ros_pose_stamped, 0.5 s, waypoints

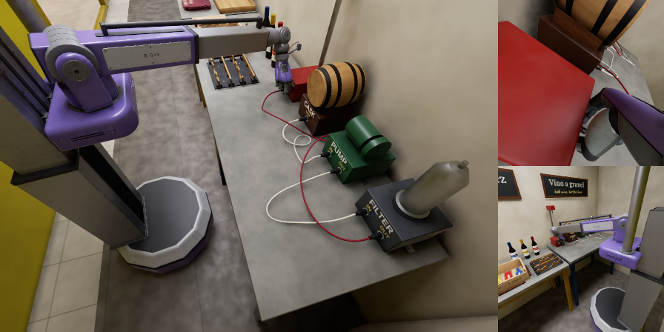R 802 100 862, 10 16 -98, -18 -97 -17, 26, tips 14 28 121, 22 69 123, 6 68 123, -8 29 67, -17 30 58. Base. Camera 295 -737 1522, 22 55 -80, 94 -35 1
pose: {position: {x: 0.8022, y: 0.1001, z: 0.8624}, orientation: {x: -0.991, y: 0.096, z: -0.041, w: 0.084}}
gripper: {position: 0.0257}
thumb: {thumb_x: 0.0143, thumb_y: 0.0278, thumb_z: 0.1208}
index: {index_x: 0.0222, index_y: 0.0689, index_z: 0.1228}
middle: {middle_x: 0.0064, middle_y: 0.0680, middle_z: 0.1233}
ring: {ring_x: -0.0079, ring_y: 0.0292, ring_z: 0.0674}
little: {little_x: -0.0172, little_y: 0.0305, little_z: 0.0581}
base: {forward: 0.0000, left: 0.0000, turn_left: 0.000}

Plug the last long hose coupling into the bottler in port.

pose: {position: {x: 0.7460, y: 0.1055, z: 0.8990}, orientation: {x: -0.992, y: 0.095, z: -0.040, w: 0.072}}
gripper: {position: 0.0396}
thumb: {thumb_x: 0.0148, thumb_y: 0.0189, thumb_z: 0.1218}
index: {index_x: 0.0233, index_y: 0.0775, index_z: 0.1227}
middle: {middle_x: 0.0064, middle_y: 0.0760, middle_z: 0.1226}
ring: {ring_x: -0.0087, ring_y: 0.0313, ring_z: 0.0754}
little: {little_x: -0.0176, little_y: 0.0318, little_z: 0.0698}
